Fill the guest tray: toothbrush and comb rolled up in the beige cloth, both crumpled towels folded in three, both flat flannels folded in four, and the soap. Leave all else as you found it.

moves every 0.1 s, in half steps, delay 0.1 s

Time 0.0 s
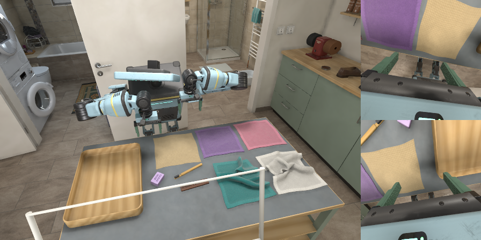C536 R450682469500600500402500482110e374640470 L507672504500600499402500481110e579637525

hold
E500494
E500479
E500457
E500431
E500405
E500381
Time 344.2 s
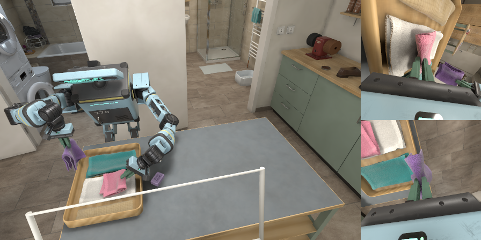C536 R349677444499600501401499485007e283645475 L419709417421560487440420490007e475689499

L516518504500500496500
L512512501
L508508501500500498500
hold
L500502500
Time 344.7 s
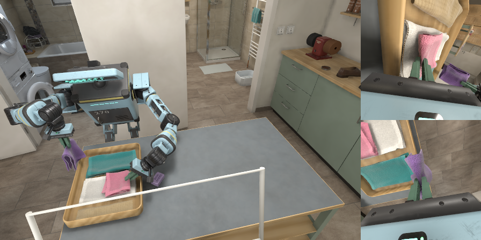C536 R349677444499600501401499485007e283645475 L423713418423562487438422490007e476690500

hold
hold
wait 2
L500500500500500498505
hold
hold
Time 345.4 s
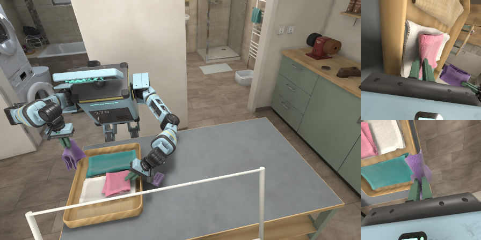C536 R349677444499600501401499485007e283645475 L423713418423563487438422490012e476690500

L502500500
L502500500500500500512
hold
hold
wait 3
L504498500
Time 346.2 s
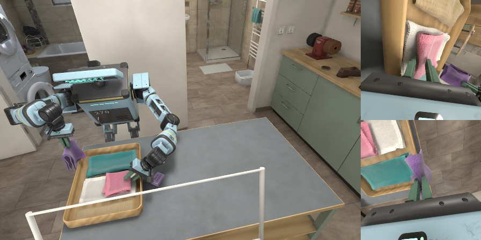C536 R349677444499600501401499485007e283645475 L423713418424563488438423490024e476690500

L510494501
L516490502
L520486504500500498503
L524480505501500494500
L528476503501500492500
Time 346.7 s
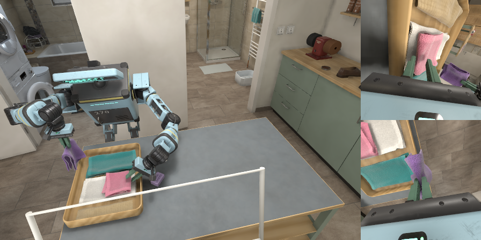C536 R349677444499600501401499485007e283645475 L427711418424564488437423489027e478689501

L528474503501500490500
L528474505502500486500
L527470507503500478500
L529470510501500474503
L526472515499500472500
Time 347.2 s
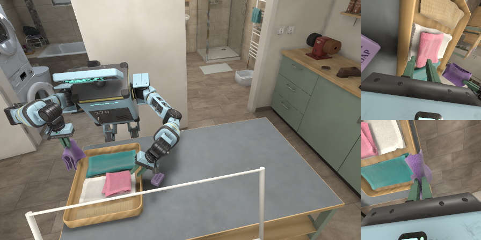C536 R349677444499600501401499485007e283645475 L434703420434575488426433488028e480682501

L522476521499500472500
L516478520499500478500
L510486515500500484500
L505494509
L502498502500500498500
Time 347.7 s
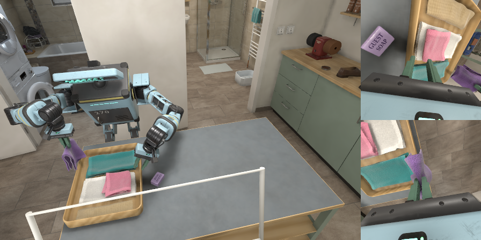C536 R349677444499600501401499485007e283645475 L439698424451586488414450488030e484675502

hold
hold
R512500503501500494500 L506500501499504496500
R528502505501500488500e502498500 L512500501497508492506
R543504507502500482500 L520502500498514488500
R555504511503500476500 L528504499498516484511
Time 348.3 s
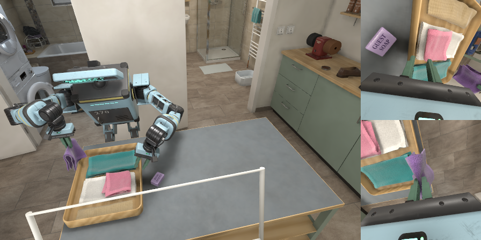C536 R352678445503600501401503485007e283645475 L440698425454588488412452491030e484674502

R565508514506500470500 L530504500496518481500
R571508515504500468500 L532506500495520479505
R573508515504500466500 L532508500495522477500e498482498
R571508515504498466500 L530508500495522479505e499482496
R569510513504498466500 L529508497496522479500
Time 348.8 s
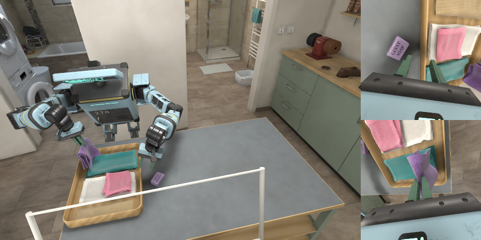C536 R369679448528596505405529486007e285651472 L448700425468594492405469509046e483670501

R569510513506500467500 L527510497500520480504
R569512515506500467500e509532493 L524510499502520482500
R569514515504500466500e507534495 L524512499502520482505
R569514515504500466500e507548495 L524512499502520482500
R565516514506500467500e511554495 L523514497502520482504
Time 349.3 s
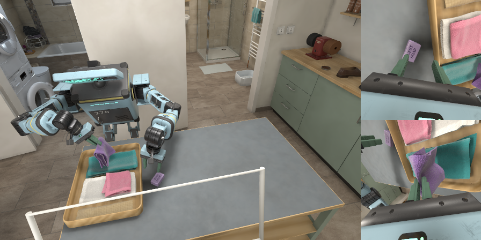C536 R388682452556583509418556487007e288660470 L456702424484599496405486528060e480667499

R561516514506500468500e510552497 L521516497504518484500
R555512511504500470500e508544499 L517514496502518486500
R543514509503500476500 L512514498501514488500
R530510506502500484500 L508508499501510490500
R514502504501500490500 L504504500
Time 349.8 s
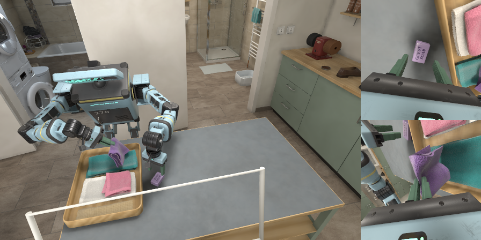C536 R404687455575565512436576490007e291672470 L461706423498600500410498544064e478667498

R504500500 L502502500
hold
hold
hold
hold
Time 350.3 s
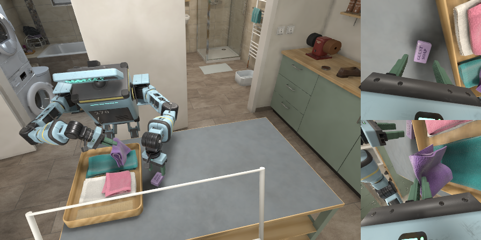C536 R406687455578562513439579490007e292674470 L461707423500600500411500546064e477667497

R500506502500500498500
R500510500
R500516500500500496500
R498518500501500494500
R494518499501500494500
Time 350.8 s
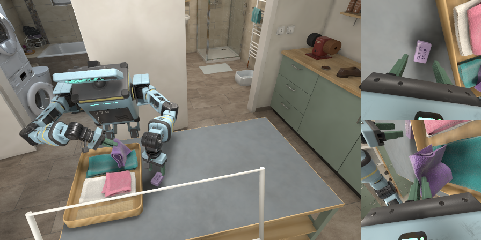C536 R406689455578561513440579490007e291676470 L461707423500600500411500545064e477667497

R490514497501500494500
R482510496
R472508497502500496500
R462506495503500494500
R459506493
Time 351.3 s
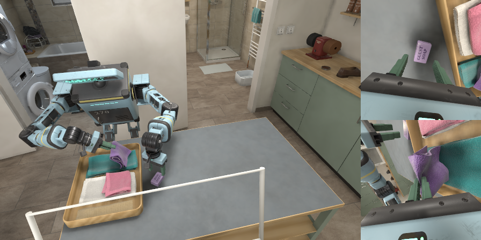C536 R402693455581558513443582491007e287680471 L461707423500600500411500545064e477667497

R461508493500500496500
R464510496
R467512494
R467512494
R468514496
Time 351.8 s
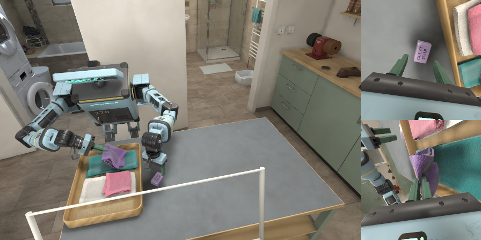C536 R392695453582556513445583491007e277684475 L461707423500600500411500545064e477667497

R470514496
R476512495
R484506498
R494504499
hold
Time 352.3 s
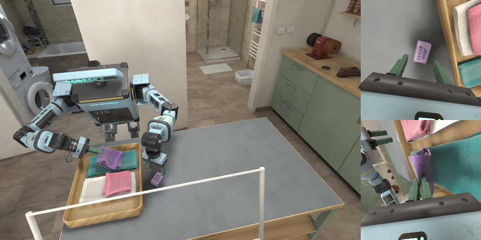C536 R384698452582556513445583491007e272686478 L461707423500600500411500545064e477667497

hold
R500498500
hold
hold
R500500500
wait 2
R496504500
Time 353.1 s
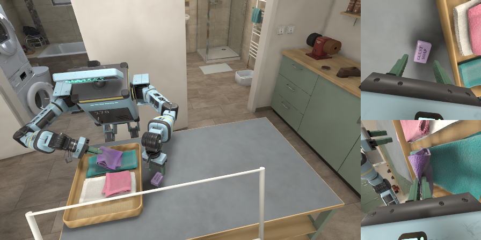C536 R384699452582556513445583491007e272686478 L461707423500600500411500545064e477667497

R490508499
R482512498500500500500
R478516497
R476520495
R476522495500500502500
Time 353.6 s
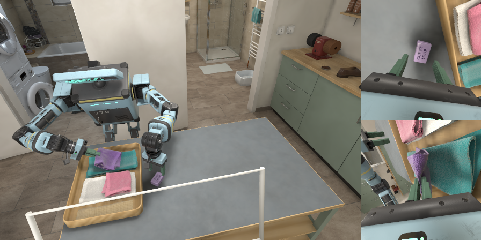C536 R380702451582556513444583491007e269688479 L461707423500600500411500545064e477667497

R476522497e481498510
R476522497e480500512
R476522497500500500500e482506512
R476524497500500502500e487508510
R480522498
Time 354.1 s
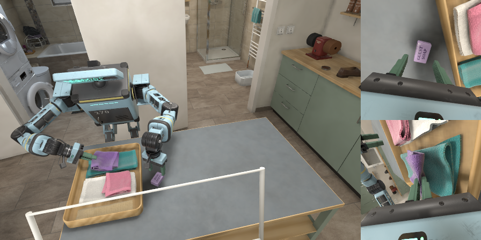C536 R373708450581558513443582491007e264689482 L461707423500600500411500545064e477667497

R480518496500500502500
R482516496
R486514498500500502500
R490510499500500502500
R492506499500500502500
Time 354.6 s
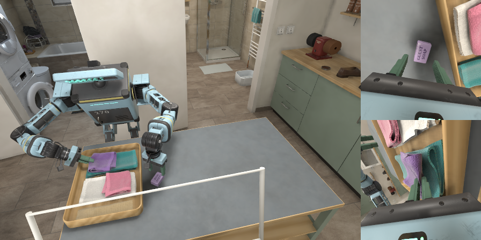C536 R369712450579559513441580491007e262690485 L461707423500600500411500545064e477667497

R496504500
hold
hold
hold
R500500500500500500505
hold
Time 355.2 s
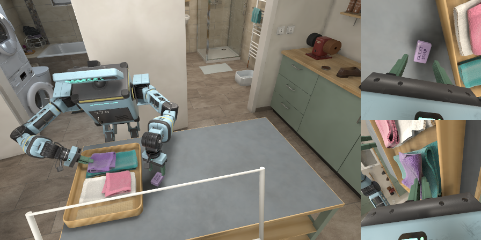C536 R368713450579560513441580491007e261690485 L461707423500600500411500545064e477667497

hold
hold
R498500500500500500512
hold
hold
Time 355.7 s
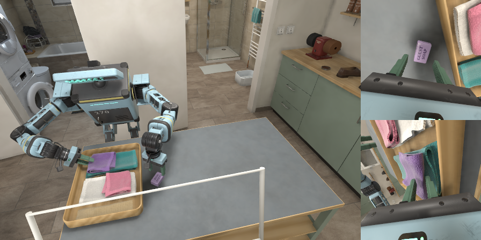C536 R368713450579560513441580491024e261690485 L461707423500600500411500545064e477667497

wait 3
R496498500
R492494499500500502500
R486490498
R482486496500500502503
R480484496500500502500
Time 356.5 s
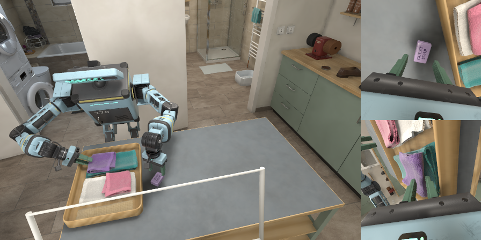C536 R366712449578561513440579491024e260689485 L461707423500600500411500545064e477667497

R478480495500500504500
R476478495499500508500
R474476495499500512500
R474474497498500514500
R472472497496500516504
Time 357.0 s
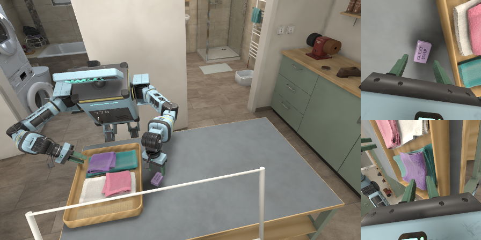C536 R359706448574566512434575490027e258685486 L461707423500600500411500545064e477667497

R468472496494500519500
R464472496491500523506
R466472500491500523500
R468472502491500523500
R473478503494500519500
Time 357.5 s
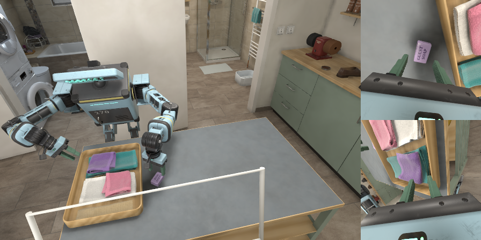C536 R351699448561579507423562486033e256676485 L461707423500600500411500545064e477667497

R480484502497500512500
R488492501497500506500
hold
hold
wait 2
L500506500
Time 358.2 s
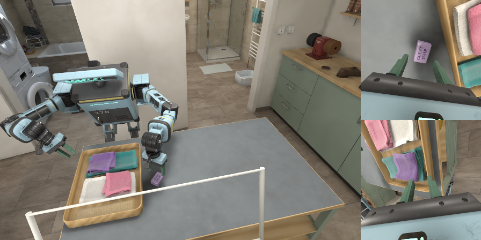C536 R347695448553585504417553484033e255672485 L461707423500600500411500545064e477667497

L500516500
L500526500
L498532502
L498538502
L498540502500500500497
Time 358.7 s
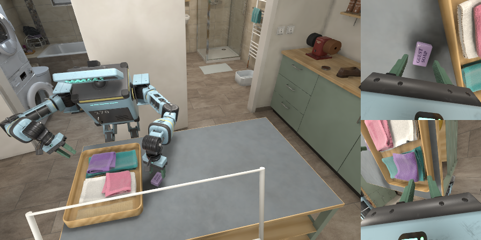C536 R347695448553585504417553484033e255672485 L461713424500600500411500545064e478669498

L498540500
L498536500
L498526502
L498518502
L500510500
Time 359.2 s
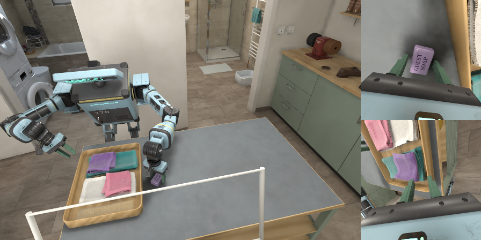C536 R347695448553585504417553484033e255672485 L461722424500600500411500545061e478674498

hold
hold
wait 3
L500500500500500500496
hold
L500500500500500500496
